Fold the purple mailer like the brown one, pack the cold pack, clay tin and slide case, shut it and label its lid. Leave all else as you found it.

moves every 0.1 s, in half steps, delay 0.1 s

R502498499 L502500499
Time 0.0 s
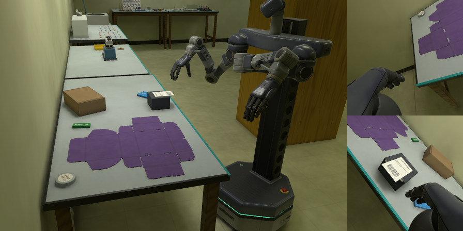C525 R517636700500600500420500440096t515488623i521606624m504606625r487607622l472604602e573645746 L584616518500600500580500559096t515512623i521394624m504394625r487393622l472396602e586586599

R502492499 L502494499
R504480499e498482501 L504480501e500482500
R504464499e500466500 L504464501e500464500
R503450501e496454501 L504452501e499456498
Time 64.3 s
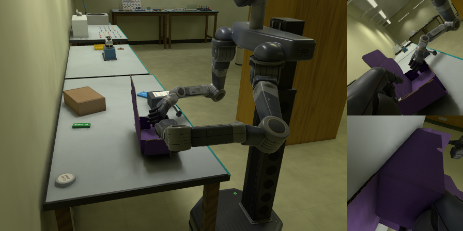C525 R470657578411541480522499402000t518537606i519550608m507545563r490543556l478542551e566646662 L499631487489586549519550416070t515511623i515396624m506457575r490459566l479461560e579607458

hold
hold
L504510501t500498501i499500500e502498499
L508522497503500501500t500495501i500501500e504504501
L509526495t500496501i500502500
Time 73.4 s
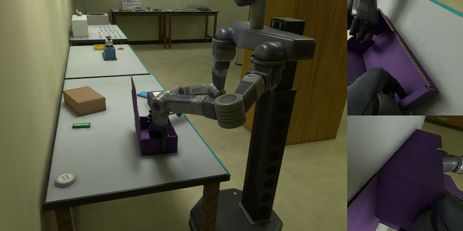C525 R470657578411542480522499402000t518537607i519550608m507545563r490543556l478542551e566646662 L492663527506596471521471407001t516469623i518451619m506455563r490457556l478459551e547592466

L502500495t500503500i500497501
L503494497t501503499i500497500
L503488497t500506500i499492502m500500502r500501502l500500501
L501486497t499504501i498486504m500503504r500500504l501503503
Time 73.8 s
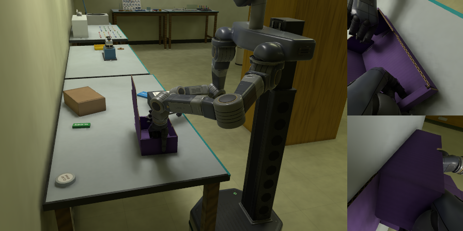C525 R470657578411542480522499402000t518537607i519550608m507545563r490543556l478542551e566646662 L492662527507595471521470407006t516472623i518447620m506455563r490457556l478459551e547591466

L501478497502500499500i498482505m500501504r500501504l501502505
L501446497511500502500i498491503m500501507r500502507l501501503e516482486
L501414496521500506500r500501506l501500502e532478476
R501508502 L501400496525500506500m500500502r500500503l500500502e535486478
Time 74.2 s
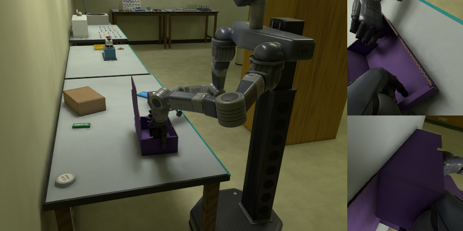C525 R470657578411542480522499402000t518537607i519550608m507545563r490543556l478542551e566646662 L492656526506596474521473406018t515476624i515430625m506456568r490458561l478461555e549589464

L501406502525496506500i500501500m500500502r500500502l500500502e535494479
L495452535523474507500m500500502r500501501e523504488
Rt501510495i503488489 L490502569520452508500l501500502e508510497
R501506502t500503499i501495497e494494513 L492536568515452506500m500500502
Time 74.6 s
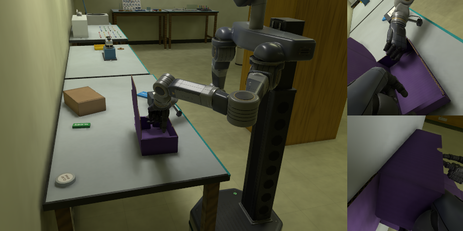C525 R470657578411542480522500402000t518537607i519550608m507545563r490543556l478542551e566646662 L492639529502600492530492405017t515476624i515431625m507457572r490459565l478461557e556587460

R501504502t500499500i500501500e489490517 L495554548510466503500
R500500500t500498500i500502500e488490519 L498570526505484502500l500500501
R500498500t500496500i499504500e489490517 L501578510
R503496501t500495501i499504500e491494511 L503576501
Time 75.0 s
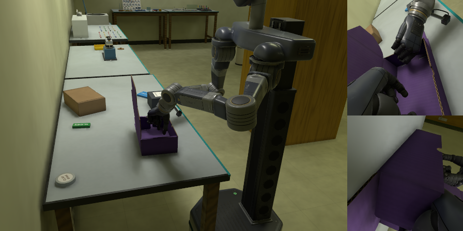C525 R470656578411541480522500402000t518535607i519552608m507545563r490543556l478542551e564645664 L490650540501600500553500415017t515476624i515431625m507457574r490460566l479461559e555592461

R504492501t499488500i498514500m500500502r500498504l500499502e498498505 L502564499
R512472504t499490500i498515500m500499507r500499504l501498505 L502550499
R520448510t500495500m500500507r500498507l500499504e501494510 L503536501
R524440515501500496500t500500499m500500506e491488518 L503520501
